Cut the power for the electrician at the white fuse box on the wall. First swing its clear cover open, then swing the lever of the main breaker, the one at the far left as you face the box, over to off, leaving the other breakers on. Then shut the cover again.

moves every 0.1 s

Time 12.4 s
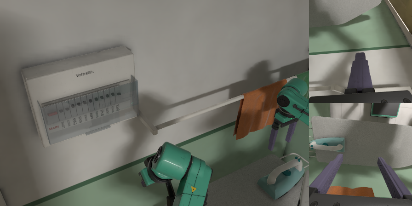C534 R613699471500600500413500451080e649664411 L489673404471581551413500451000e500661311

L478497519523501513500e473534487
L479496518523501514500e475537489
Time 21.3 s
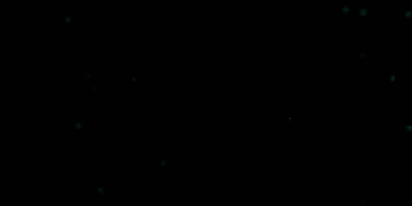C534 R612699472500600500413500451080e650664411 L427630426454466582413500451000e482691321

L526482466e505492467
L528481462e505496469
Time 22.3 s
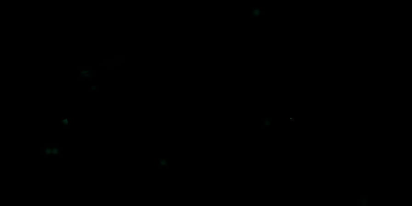C534 R613699471500600500413500451080e650664411 L445599405454466582413500451000e488677311

L487492524
L487509521
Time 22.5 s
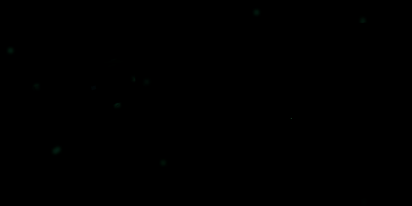C534 R613699471500600500413500451080e650664411 L443597410454466582413500451000e489674316

L491521512
L497527501
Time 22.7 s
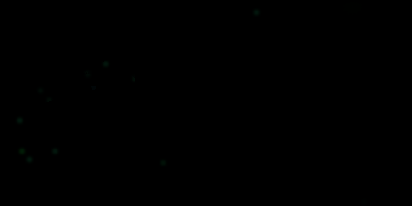C534 R613699472500600500413500451080e650664411 L441602414454466582413500451000e488676317

L502531494
L502537495
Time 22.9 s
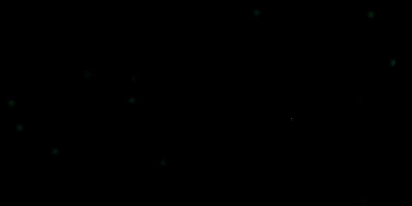C534 R613699471500600500413500451080e650664411 L441606413454465582413500451000e486682314

L501541498
L499543502
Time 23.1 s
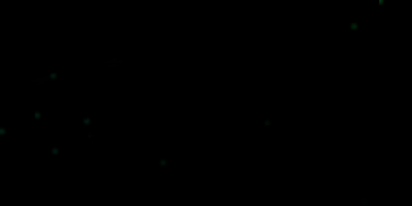C534 R613699471500600500413500451080e650664411 L441617411454465581413500451000e484688310

L497543507
L494541513
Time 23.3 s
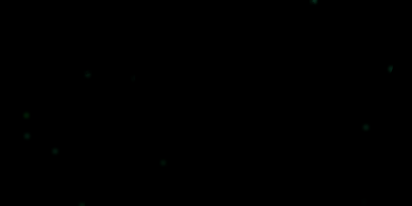C534 R613699471500600500413500451080e650664411 L441624412453465581413500451000e483693308

L491537518
L490530520
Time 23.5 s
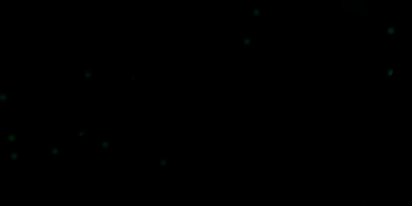C534 R613699471500600500413500451080e650664411 L439633416453465581413500451000e482696309

L490522520
L492515516e498501512
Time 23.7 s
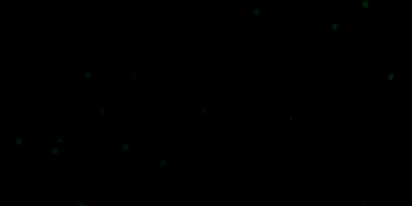C534 R613699471500600500413500451080e650664411 L436639420454465582413500451000e482698312

L494510512e498501512
L496505508e498503512
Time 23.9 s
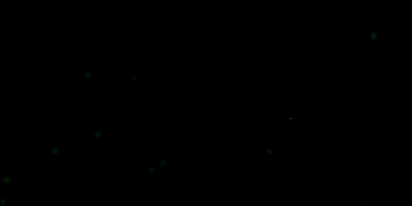C534 R613699471500600500413500451080e650664411 L434642425454465582413500451000e481698314

L497503507e499502510
L499501503
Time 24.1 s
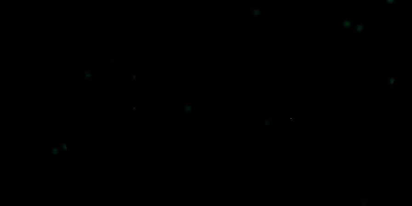C534 R613699471500600500413500451080e650664411 L433643426454465582413500451000e481699316

hold
hold
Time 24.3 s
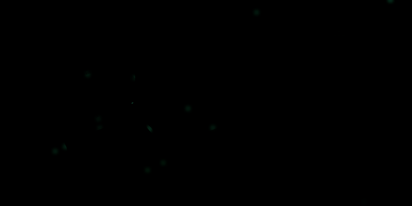C534 R613699471500600500413500451080e650664411 L433644426454465582413500451000e481699316

L505502492500500500516
L510504483500500500540
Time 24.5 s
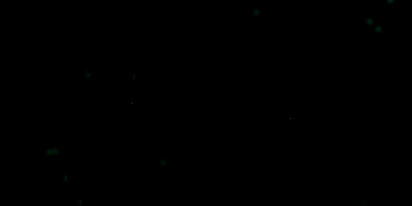C534 R613699471500600500413500451080e650664411 L433644426454465582413500451000e481699315

L517506470500500500540
L523508461500500500540
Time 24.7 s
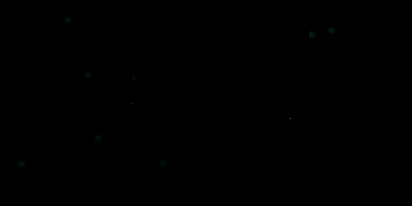C534 R612699472500600500413500451080e650664411 L437646420454466582413500451040e482700308

L525510457500500500540
L524510458
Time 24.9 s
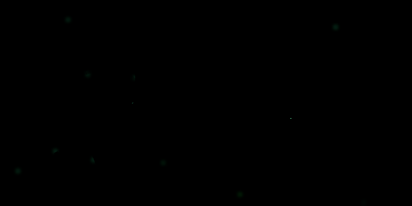C534 R613699471500600500413500451080e650664411 L440648413454466582413501451079e485703299

L519508468
L514505480
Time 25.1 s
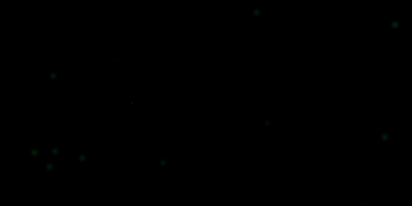C534 R613699471500600500413500451080e650664411 L446650403453466581413501451080e488706291

L507503491
hold
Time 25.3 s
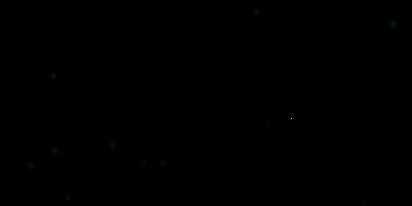C534 R613699471500600500413500451080e649664411 L447651401453466582413501451080e489706289

hold
hold
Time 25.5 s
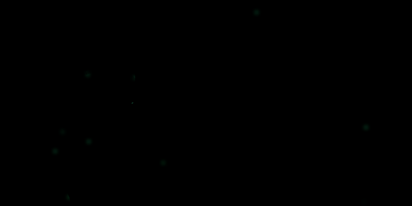C534 R613699471500600500413500451080e649664411 L447651401454466582413500451080e489707289

hold
hold
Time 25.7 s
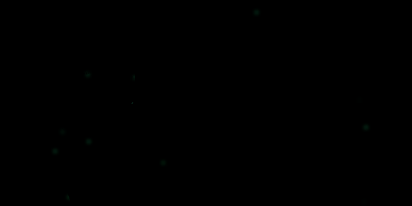C534 R613699471500600500413500451080e650664411 L447651401454466582413500451080e489707289

L502498498
L502498498
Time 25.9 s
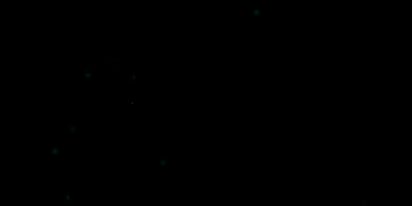C534 R613699471500600500413500451080e650664411 L447651401454466582413500451080e489707289

hold
hold
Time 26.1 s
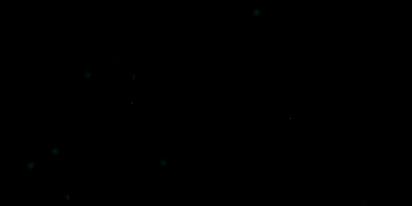C534 R613699471500600500413500451080e650664411 L448651400454466582413500451080e489707288

hold
hold
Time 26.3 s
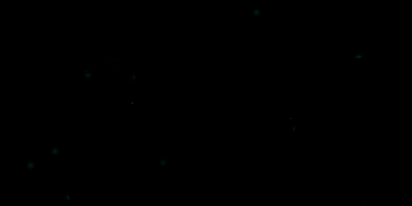C534 R613699471500600500413500451080e650664411 L448651400454466582413500451080e489707288

hold
hold
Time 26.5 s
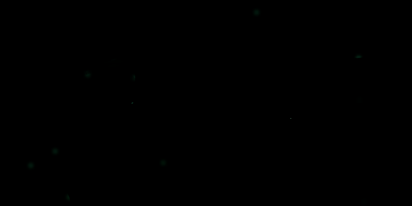C534 R613699471500600500413500451080e650664411 L448651400454466582413500451080e489707288

hold
hold
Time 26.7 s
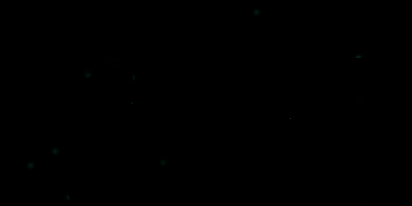C534 R613699471500600500413500451080e650664411 L448651400454466582413500451080e489707288

done
